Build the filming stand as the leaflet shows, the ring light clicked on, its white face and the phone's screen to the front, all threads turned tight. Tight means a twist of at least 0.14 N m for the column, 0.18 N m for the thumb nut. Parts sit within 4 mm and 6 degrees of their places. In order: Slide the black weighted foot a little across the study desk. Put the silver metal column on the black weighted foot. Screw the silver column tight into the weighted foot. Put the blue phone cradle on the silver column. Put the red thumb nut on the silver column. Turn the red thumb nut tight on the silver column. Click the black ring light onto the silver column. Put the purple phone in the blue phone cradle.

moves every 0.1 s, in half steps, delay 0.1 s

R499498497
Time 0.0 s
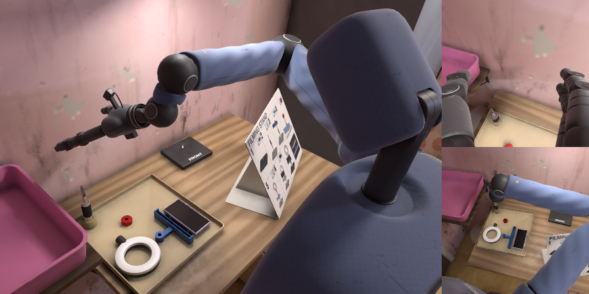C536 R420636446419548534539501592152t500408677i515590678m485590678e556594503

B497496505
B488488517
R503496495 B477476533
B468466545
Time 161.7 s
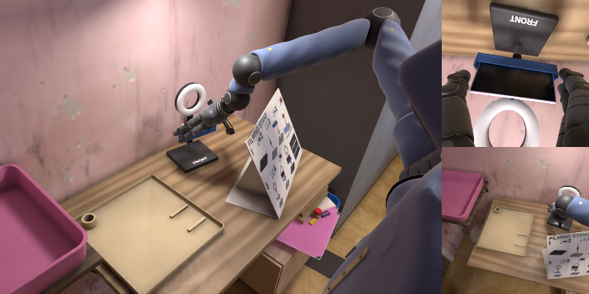C536 R494672516458575552427507432152t500408677i515590678m485592678e624572512

R513482479
R526464464
R535434455496500499500e531468489
R533408454490500496500e534454484
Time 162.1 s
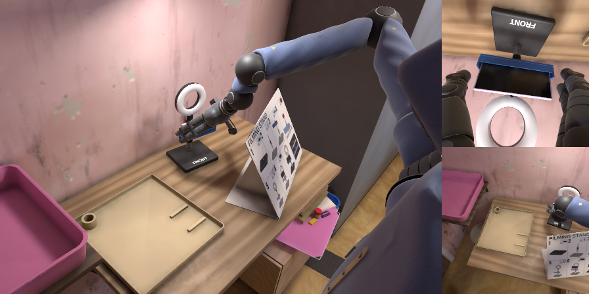C536 R498668511458575551427506432152t500408676i515591678m485591678e627568511

R530394457487500493500e537448481
R529396461487500490500e534450481
R523414469489500491500e526448478
R514438478492500494500e520448478
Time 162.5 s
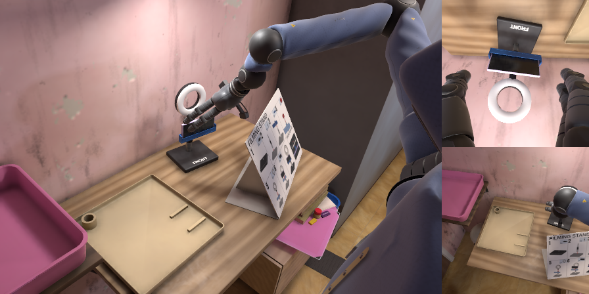C536 R504648503461580545428504431152t500408676i515591678m485591678e634556506

R507468487e513468485
R503486494
R500496497499500499500
hold
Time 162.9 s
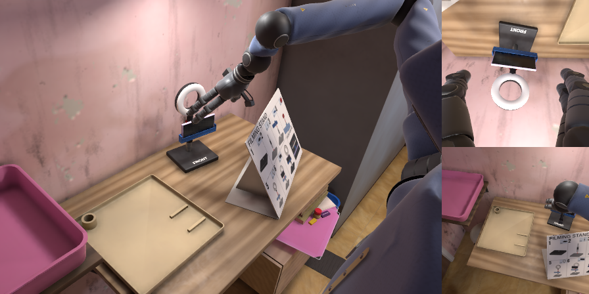C536 R506642501463582543428503431152t500408676i515591678m485591678e635552504

hold
hold
hold
hold
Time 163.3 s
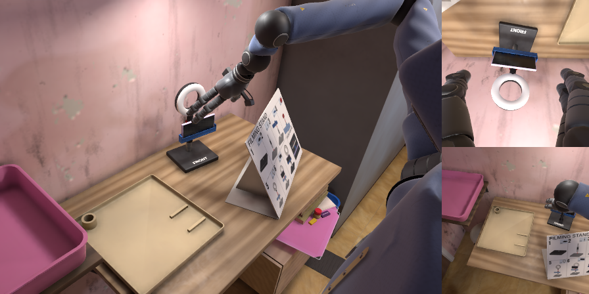C536 R505642501463583542428503431152t500408676i515591678m485591678e635551504

hold
hold
hold
hold
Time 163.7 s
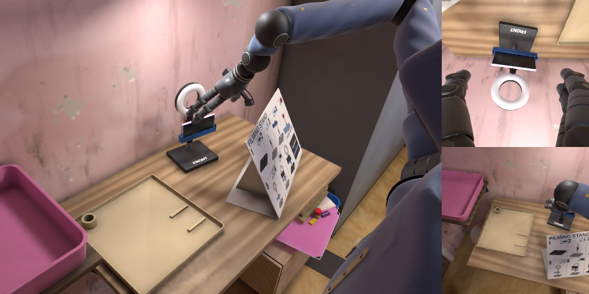C536 R505642501463583542428503431152t500408676i515591678m485591678e635551504

hold
hold
hold
hold
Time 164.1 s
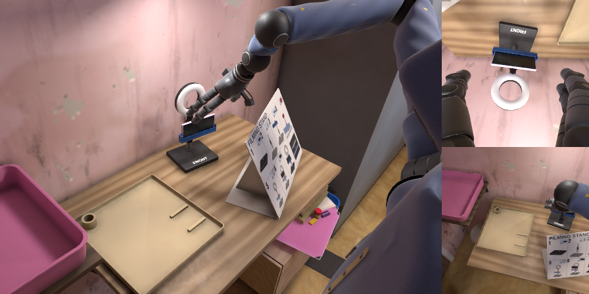C536 R505642501463583542428503431152t500408676i515591678m485591678e635551504

done
